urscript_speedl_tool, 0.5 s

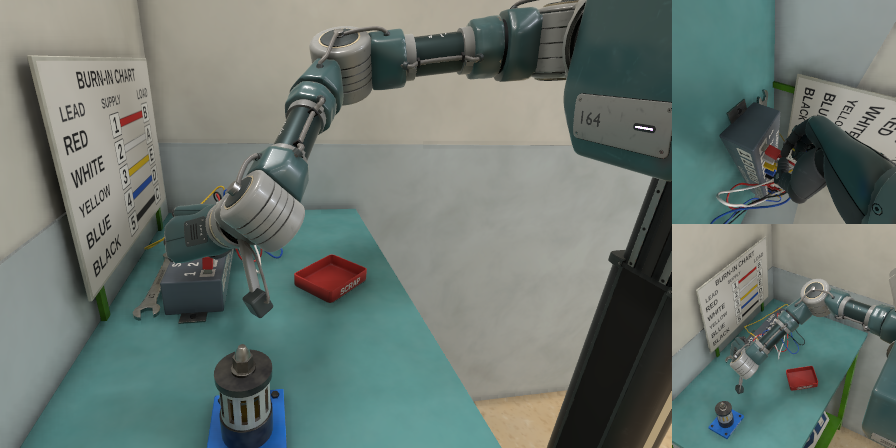R -193 280 540, -9 52 85, -98 10 -16, 0, tips 18 38 107, 20 52 108, 6 44 74, -10 40 66, -21 39 59. Base. Camera 1194, 2 39 92, 100 -4 0

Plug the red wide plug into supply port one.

speedl(in_tool([0.006, 0.004, 0.004, 0.00, 0.00, 0.00]), a=5)
rq_move(254)
set_thumb([0.002, 0.014, -0.009])
set_index([0.002, -0.011, -0.008])
set_middle([0.000, 0.000, -0.004])
set_ring([0.000, 0.000, -0.004])
set_little([0.000, 0.000, -0.003])
set_base([0.000, 0.000, 0.000])
